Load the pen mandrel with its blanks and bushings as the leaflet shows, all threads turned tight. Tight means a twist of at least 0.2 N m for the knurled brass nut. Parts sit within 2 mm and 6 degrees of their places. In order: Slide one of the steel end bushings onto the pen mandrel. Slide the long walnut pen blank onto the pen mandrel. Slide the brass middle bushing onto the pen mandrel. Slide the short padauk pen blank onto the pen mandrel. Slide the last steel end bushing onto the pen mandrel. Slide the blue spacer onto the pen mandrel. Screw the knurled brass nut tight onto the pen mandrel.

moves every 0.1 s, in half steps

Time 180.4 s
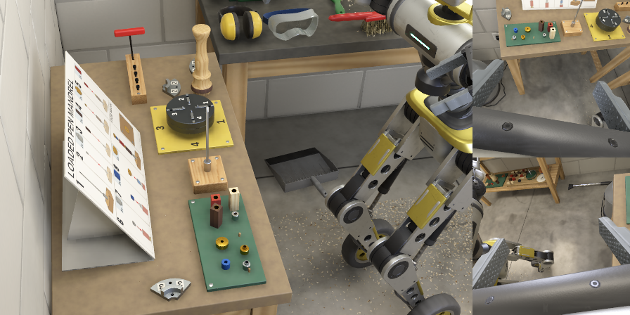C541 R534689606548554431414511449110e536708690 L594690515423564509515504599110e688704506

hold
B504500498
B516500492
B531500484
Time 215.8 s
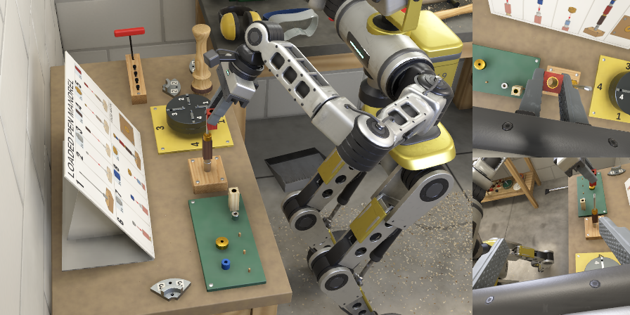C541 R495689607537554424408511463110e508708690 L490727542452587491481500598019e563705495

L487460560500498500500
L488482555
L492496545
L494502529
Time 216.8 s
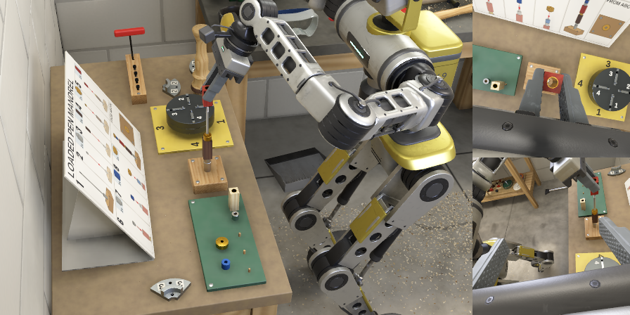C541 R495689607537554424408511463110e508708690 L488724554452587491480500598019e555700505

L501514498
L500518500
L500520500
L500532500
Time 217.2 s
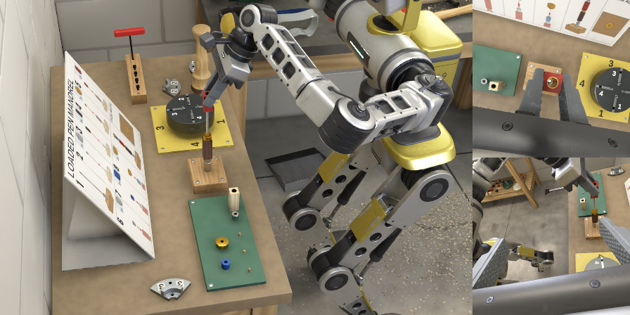C541 R495689607537554424408511463110e508708690 L488727554452587490480500598019e555702504

L500548500
L498558499e503520490
L500560500
L500548500
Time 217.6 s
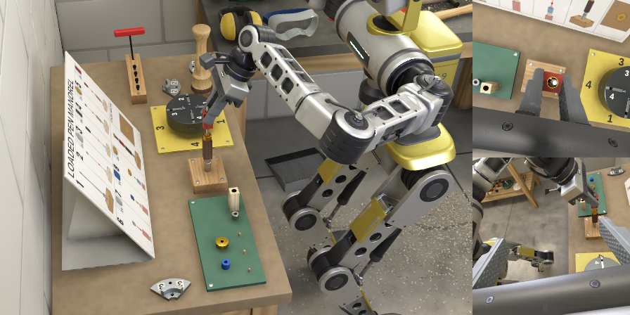C541 R495689607537554424408511463110e508708690 L488740554452587490480500598019e556707502

L500532500
L500516500
hold
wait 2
L500502500
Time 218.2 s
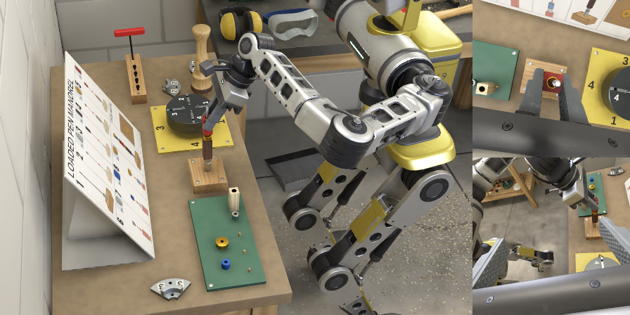C541 R495689607537554424408511463110e508708690 L488743554452587490480500598019e555709501

L500504500
L500506500
L500508500
L500508500
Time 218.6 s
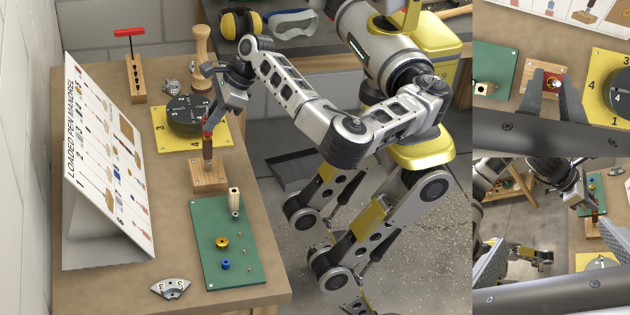C541 R495689607537554424408511463110e508708690 L488745554452587491480500598019e555709501

hold
hold
hold
L500500500500500500515
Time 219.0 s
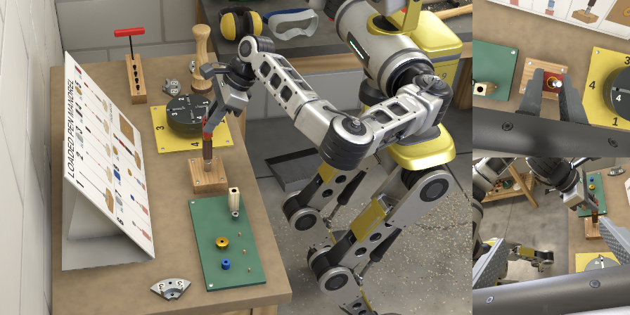C541 R495689607537554424408511463110e508708690 L488745554452587491480500598022e555710501

hold
hold
hold
L510498500
L526496503
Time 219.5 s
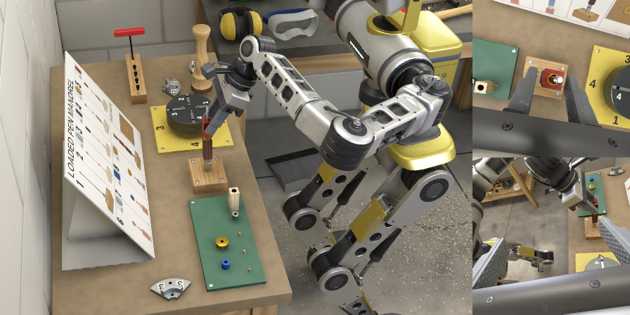C541 R495689607537554424408511463110e508708690 L489745554452587491480500598034e556710501

L536498501500506500503
L539504490498518499500
L533512478498528499500
L520518472500532497500
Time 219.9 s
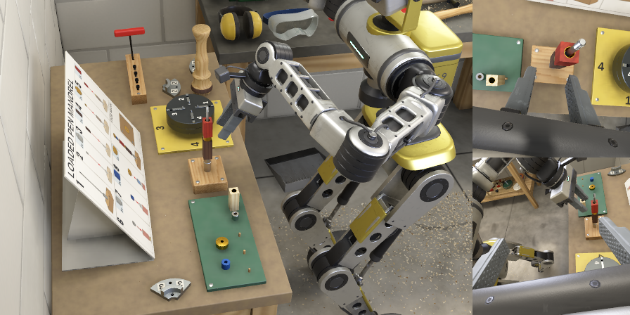C541 R495689607537554424408511463110e508708690 L497747551451587497495501600037e562711495

L510520469498534496500
L505522468498534496500
L505520468500534497500
L507522467500534497500
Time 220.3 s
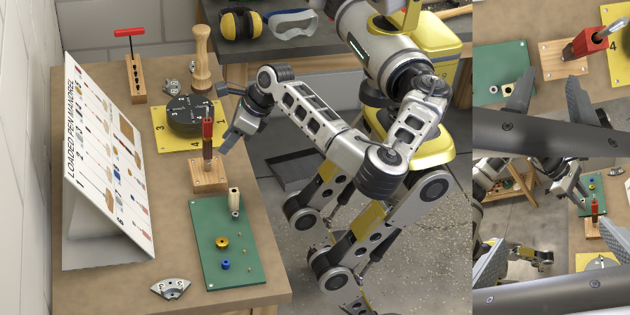C541 R495689607537554424408511463110e508708690 L498751545454589507518501598037e571716488

L507520467497534497497
L508520468497534497500
L508520468498534496500
L508522468498534496500
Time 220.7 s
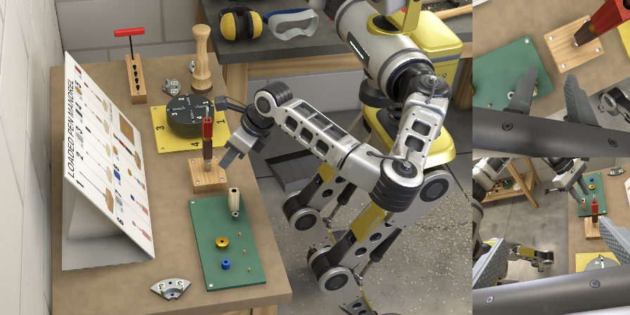C541 R495689607537554424408511463110e508708690 L500756537460590519546502589034e578720484

L507522467500534497500
L507520467500534497500
L509520466497534497500
L509520466497534497500
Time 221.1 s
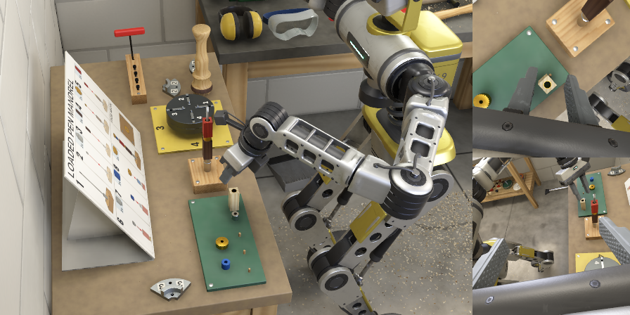C541 R495689607537554424408511463110e508708690 L502760530467591526565501576034e583723483

L509522466498532496500
L509522466500532497500
L508520468498532499500e504500498
L507516472497530497500
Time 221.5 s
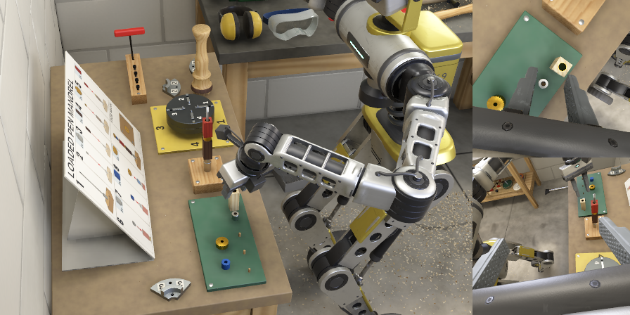C541 R495689607537554424408511463110e508708690 L504765522478592533583500556034e585724482

L505510481498520499500
L502506491
L501502496500502500500
hold
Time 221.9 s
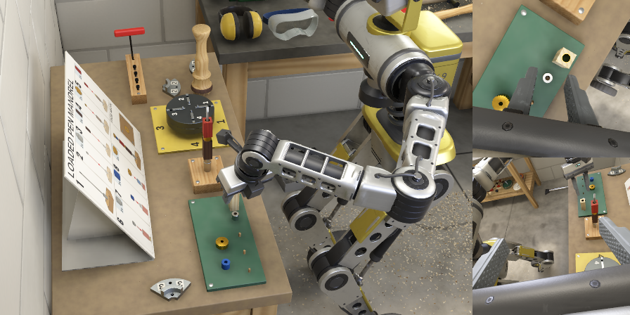C541 R495689607537554424408511463110e508708690 L505766520480592534587500550034e585724482

hold
L500518500
L500538500
L500552500
L500554500
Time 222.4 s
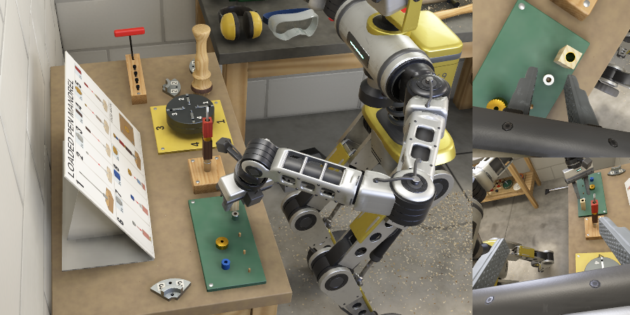C541 R495689607537554424408511463110e508708690 L505771520480592534587500550034e585727482

L500544500
L500530500
L500516500
hold
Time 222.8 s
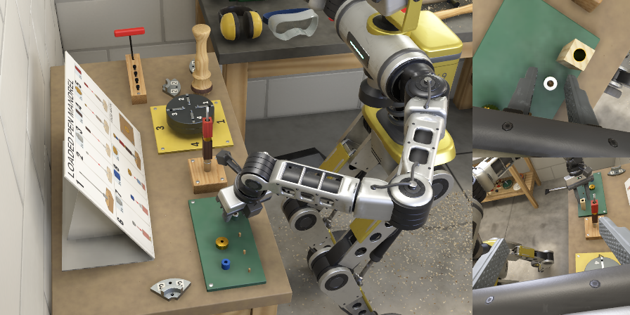C541 R495689607537554424408511463110e508708690 L505780520480592534587500550034e585729482

hold
L500500500500500500466
hold
hold
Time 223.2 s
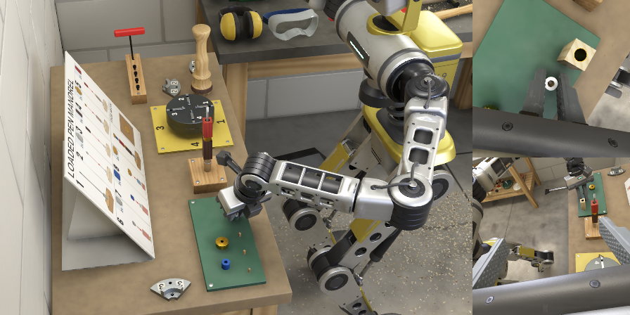C541 R495689607537554424408511463110e508708690 L505780520480592534587500550015e585729482

hold
L500496500
L500484500
L500464500
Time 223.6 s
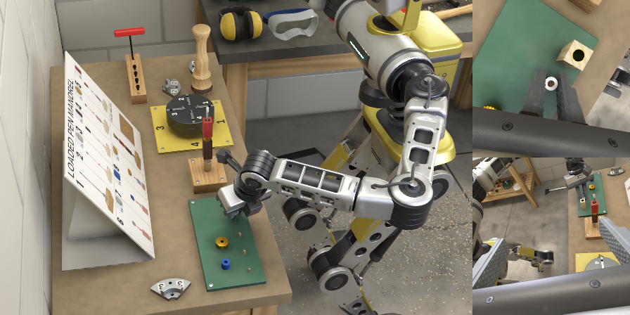C541 R495689607537554424408511463110e508708690 L505778520480592534587500550015e585729482

L500442500
L499424504500496500500
L493416512500486500500
L489420520498476499500
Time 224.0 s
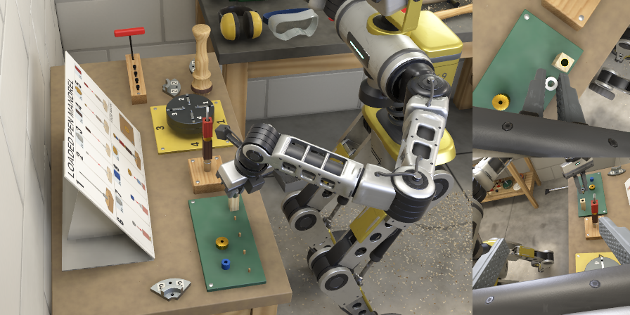C541 R495689607537554424408511463110e508708690 L504761522478592532583500556015e584724482

L488434524500468500500
L486450527500466500500e488470505
L484458526500466500500e484472507
L484460526500464500500
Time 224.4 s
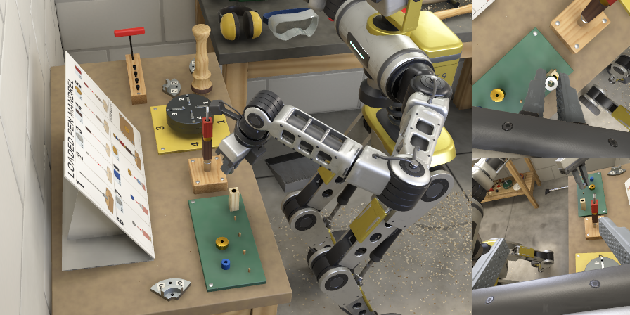C541 R495689607537554424408511463110e508708690 L501751527471592526568500573015e581718483

L486462527500464500500
L487462525500466500500
L487462525500466500500
L487462525502464501500
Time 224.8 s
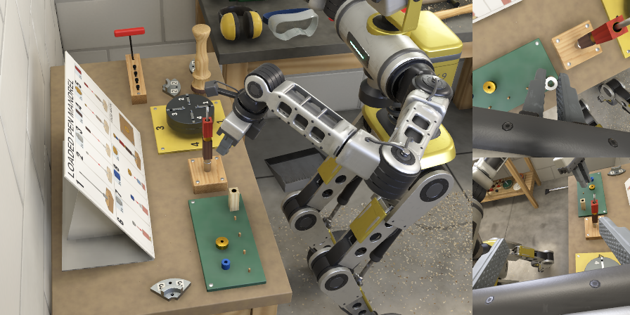C541 R495689607537554424408511463110e508708690 L498741533465592517543500590015e575713486

L487462525502464501500
L487462525500466500500
L485462524500466500500
L487462525500464500500
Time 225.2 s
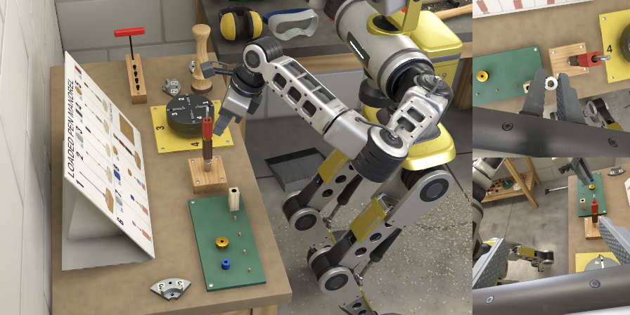C541 R495689607537554424408511463110e508708690 L495733539461592507517500598015e569707491

L486464530500464500500
L484468536500464500500
L480476543500466500500
L477484551500468500500
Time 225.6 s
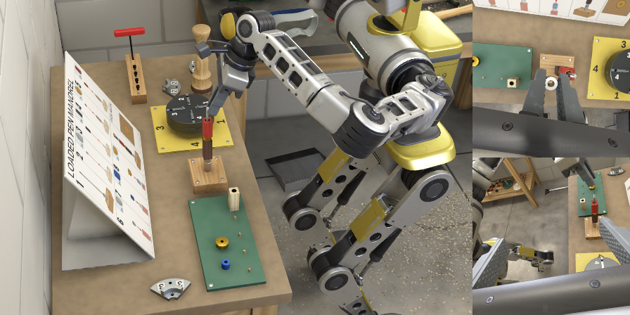C541 R495689607537554424408511463110e508708690 L491727547461592496491500600015e561700499

L479494548500476500500
L485502537500484500500
L493502518
hold
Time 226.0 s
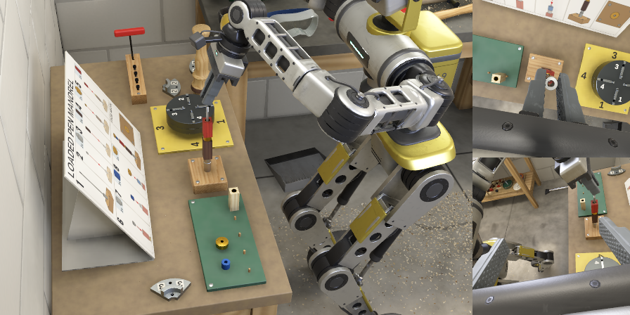C541 R495689607537554424408511463110e508708690 L488727554462592492480500598015e555697507

hold
L500500500
hold
L499504502
L498508499
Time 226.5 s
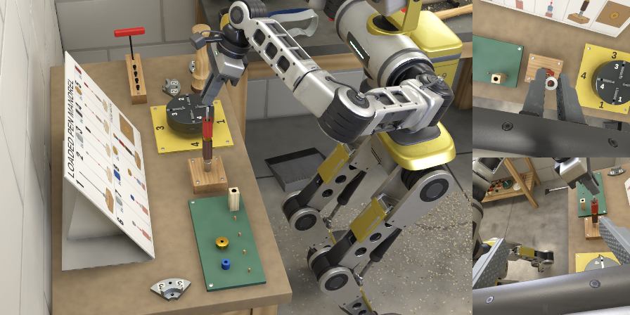C541 R495689607537554424408511463110e508708690 L488727554462592492481500598015e555698507

L498512499
L500514500
L500522500
L500534500
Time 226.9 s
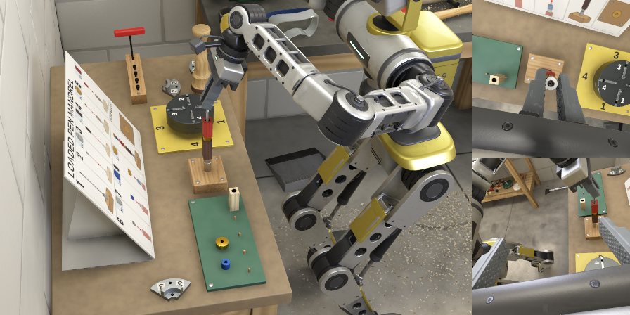C541 R495689607537554424408511463110e508708690 L488730554462592492481500598015e554699506

L500538500
L500532500
L500520500e503502497
hold
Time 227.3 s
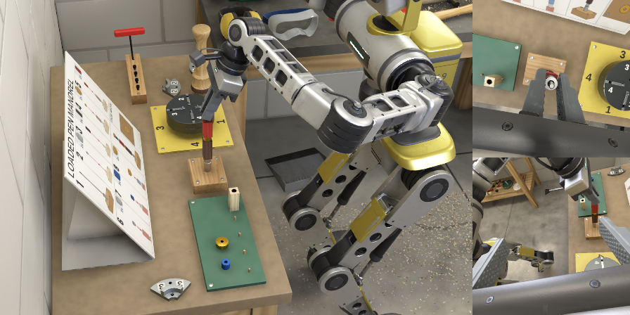C541 R495689607537554424408511463110e508708690 L488737554462592492481500598015e555702504

hold
hold
L500500500
L500502500
L500504500
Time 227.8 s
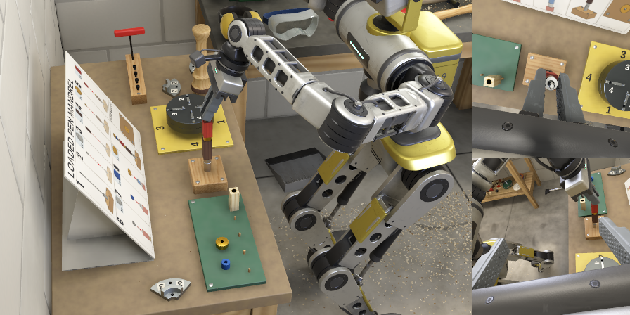C541 R495689607537554424408511463110e508708690 L488737554462592492481500598015e555702504

L500506500
L500508500
L500508500
hold
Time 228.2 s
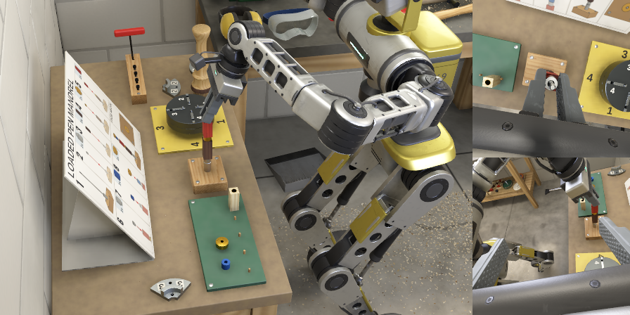C541 R495689607537554424408511463110e508708690 L488739554462592492481500598015e555702504

L500502500
hold
hold
L500500500500500500515
hold
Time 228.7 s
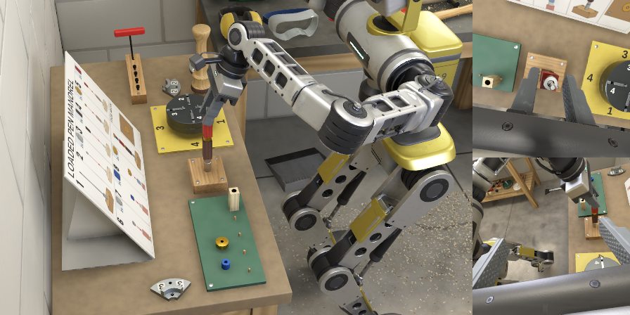C541 R495689607537554424408511463110e508708690 L488739554462592492481500598029e555702504

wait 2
L503500500
L517498504
L534496502500498500504
L547502484
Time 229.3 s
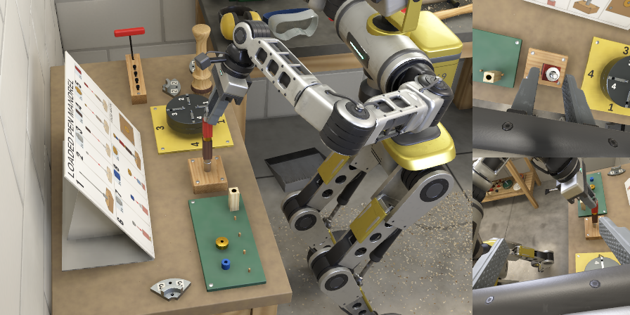C541 R495689607537554424408511463110e508708690 L491739554462592492480500598031e556702503

L550512461500496500500
L533524434500494503500
L512534416500494503500
L501538408499494502500
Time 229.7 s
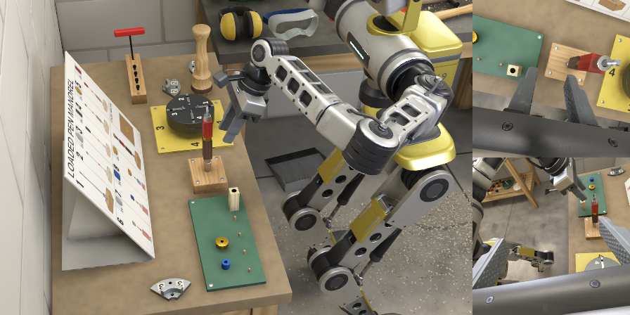C541 R495689607537554424408511463110e508708690 L499743541460591491476500597034e567707492

L499538406499494502500
L501538408499492502500
L501536408499492502500
L499536406499494502500e552518475
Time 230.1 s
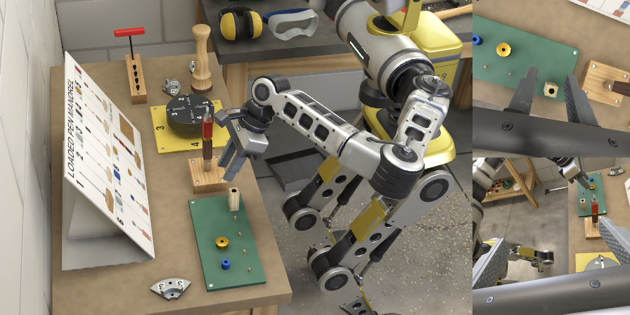C541 R495689607537554424408511463110e508708690 L499752520460591488471500596034e578713485

L499536406500494503500
L501536408500492503500
L501536408499492502500
L501536410497494503500
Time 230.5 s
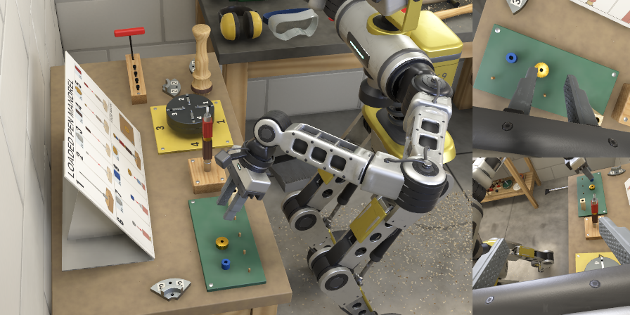C541 R495689607537554424408511463110e508708690 L499759502459590486467499594034e588718481

L500532418497494503500
L501524439499494502500
L500516459
L501508480
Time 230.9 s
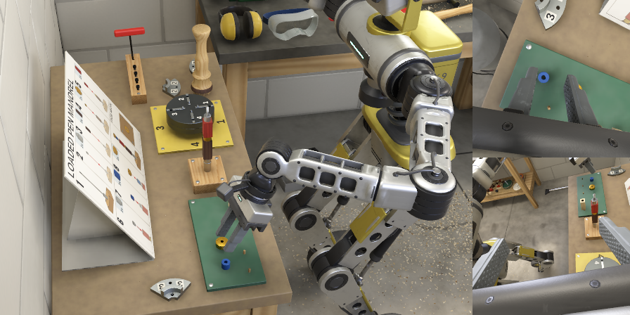C541 R495689607537554424408511463110e508708690 L499766486458589483463500593034e593720480

hold
hold
hold
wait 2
L499520502
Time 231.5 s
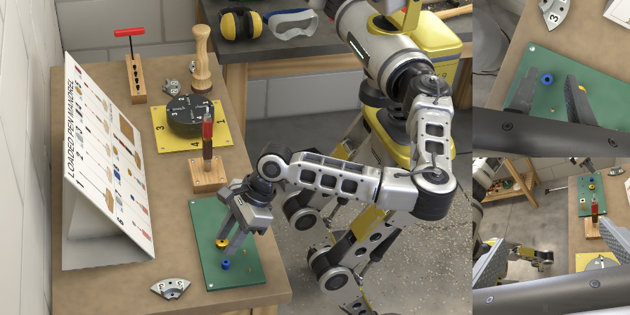C541 R495689607537554424408511463110e508708690 L499766485458589483463500593034e593720480

L499540502
L500556500
L500560500
L501550498e501506498
